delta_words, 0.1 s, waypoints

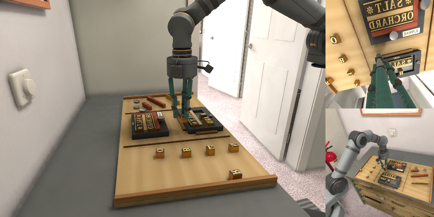R 60 292 682, 0 100 -1, -61 1 79, 31. Base. Camera 1182, -1 37 93, 100 3 0

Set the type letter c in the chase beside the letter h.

R right 32 down 1 away 45 cw 32 tipright 1 close 4 B500500500
